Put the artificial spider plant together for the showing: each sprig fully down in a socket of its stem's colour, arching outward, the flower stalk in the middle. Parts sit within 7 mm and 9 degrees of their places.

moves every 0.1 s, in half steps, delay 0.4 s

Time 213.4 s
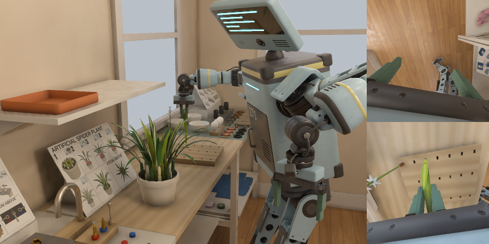C514 R498621762500600499598500479015e575563754 L573616476500600499428501569110e637520484

R500474477500486500500
R498464463500480500500
R498452442500468500500
R498440425500456500500
R497434409500448500500
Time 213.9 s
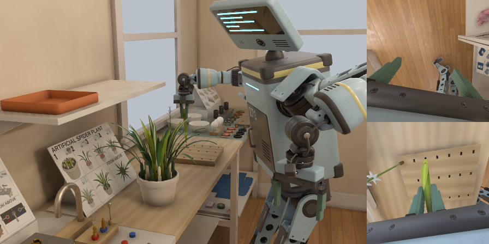C514 R498619760500600499598500482015e575563754 L573616476500600499428501569110e637520484

R497432403498444499500
R496432401498444499500
R492434399498442499500
R491434397498442499500
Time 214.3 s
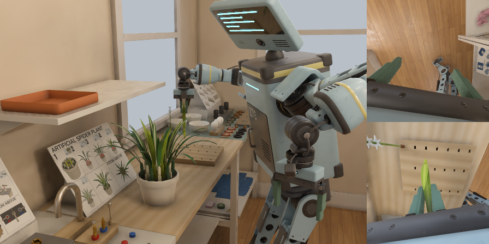C514 R498611751500600499600500502015e575562754 L573616476500600499428501569110e637520484

R491434397498442499500e443458486
R492438399500442500500e439450480
R489440400500442500500e437444473
R487444400498442499500e437446469
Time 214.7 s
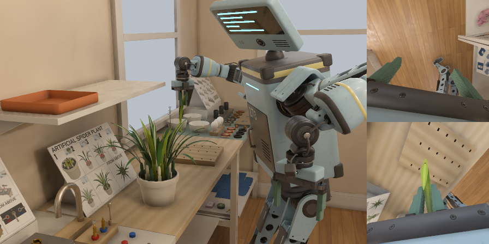C514 R497594727500600499588500548015e567557753 L573616476500600499428501569110e637520484

R485440395497440501500e434442459
R483446394498438499500e429442449
R482448391498438499500e428444440
R481454389498436499500e430450434
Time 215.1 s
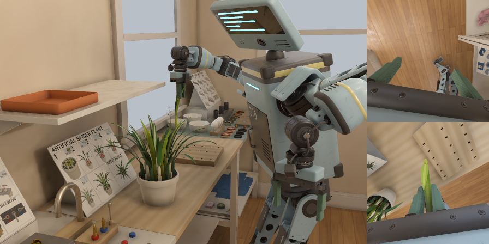C514 R495582707501600500563500578015e554546749 L573616476500600499428501569110e637520484

R481460389498436499500e433452427
R482468391498436499500
R482478396500436500500
R482488402499438502500
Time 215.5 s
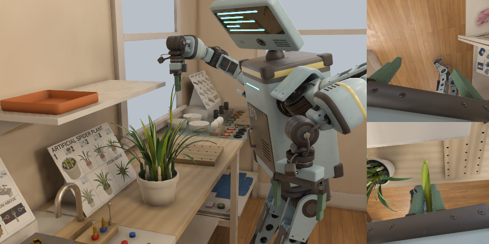C514 R492568680502600500514500599015e538533737 L573616476500600499428501569110e637520484

R483508407498440499500
R482526408498438499500
R480542410500438500500e456510427
R478560420499440502500e462518435
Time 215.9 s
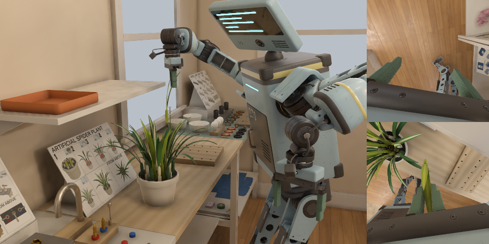C514 R487560656503600501465500594015e524525720 L573616476500600499428501569110e637520485

R475574434499444502500
R475586451500454500500
R475586463499462502500
R480580478499472502500
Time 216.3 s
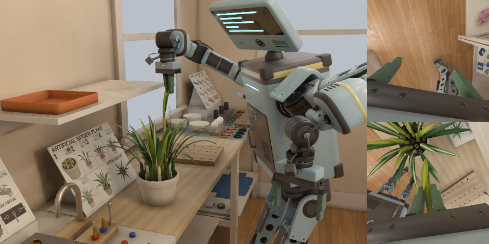C514 R484566635504600502426501567015e513525703 L573616476500600499428501569110e637520484

R487570489500480500500
R491550495498488499500
R496532499500494500500
R498514499
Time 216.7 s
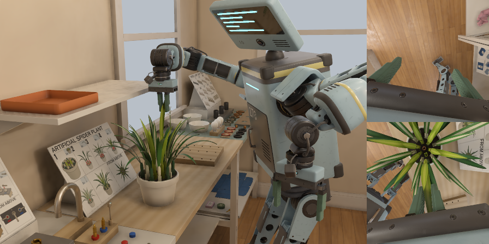C514 R478583623502600503406501535015e506534693 L573616476500600499428501569110e637520484

hold
R500500500
hold
hold
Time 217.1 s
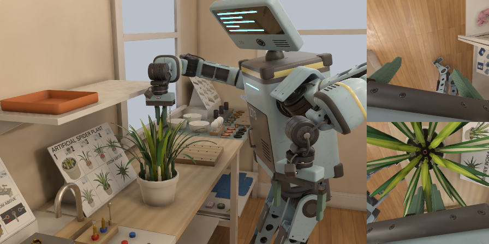C514 R477595621502600503403501524015e504540692 L573616476500600499428501569110e637520484

hold
R498506499
R498514499
R498526499
R498534499
R500536500
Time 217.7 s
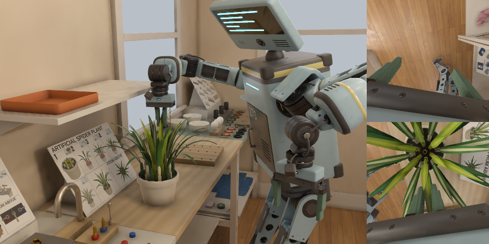C514 R476595621502600503403501524015e504540692 L573616476500600499428501569110e637520484

R500530500
R500518500
hold
hold
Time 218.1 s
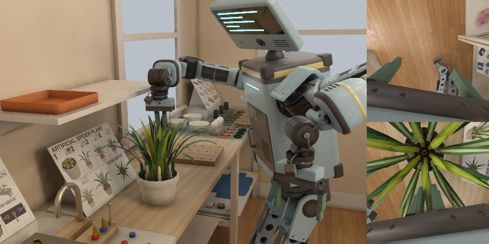C514 R476600621502600503403501524015e503543691 L573616476500600499428501569110e637520484

R500504500500500500511
hold
hold
hold
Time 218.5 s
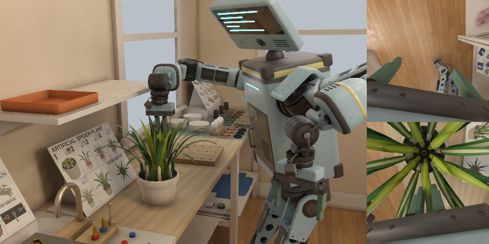C514 R476604621502600503403501524015e503545692 L573616476500600499428500569110e637520484

R501492498
R499478496
R497458490e503472491
R497438486
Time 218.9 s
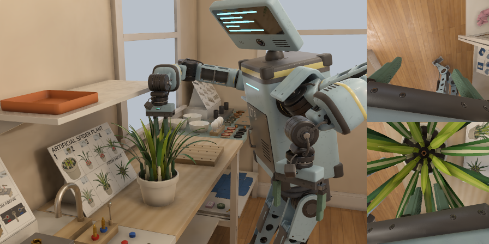C514 R476605621502600503403501525026e503545692 L573616476500600499428501569110e637520484

R499430502500508500500
R505436532500524500500
R513444564500540500500
R520450592500552500500
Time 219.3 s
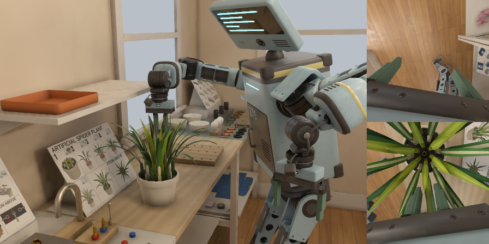C514 R476600620502600503403501524026e503542690 L573616476500600499428501569110e637520484

R522460610500560500500
R523468619498564499500
R523476623501564498500e564496600
R523482625501566498500e570500594
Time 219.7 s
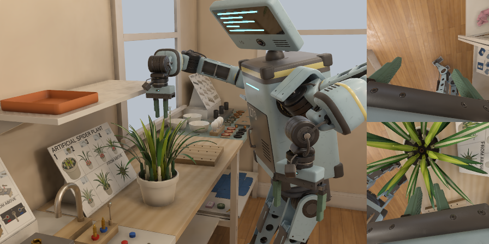C514 R477586626502600503409501541026e506535696 L573616476500600500428500569110e637520484

R523486625501566498500
R522492627501566498500
R518496626501566498500
R516500627501568498500
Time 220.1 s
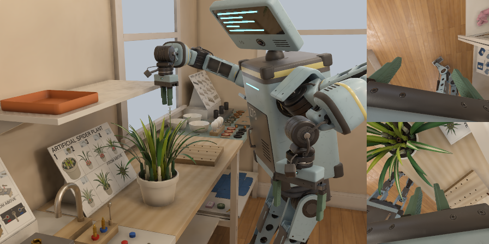C514 R482578652502600501438501578026e518533718 L573616476500600500428500569110e637520484

R514504626503568499514
R509508627503568499500
R505512621501566498500
R500514611501560498500
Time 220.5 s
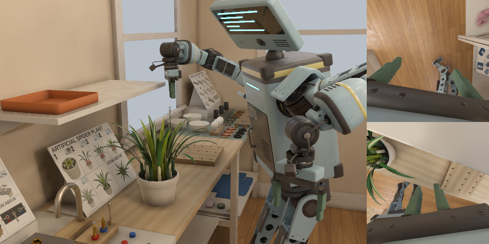C514 R486576676503600499478502598026e535538737 L573616476500600499428500569110e637520484

R496518605503560499500
R494524611503564499500
R490530616501566498500
R484534620500570500500
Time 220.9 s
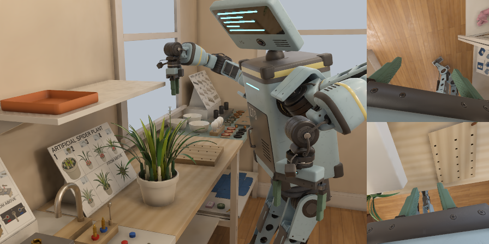C514 R488577708503600497536501593040e550546747 L573616476500600499428500569110e637520484

R480540620502572501500
R478542620503572499500
R475544615502570501500e488494498
R476544608502566501500
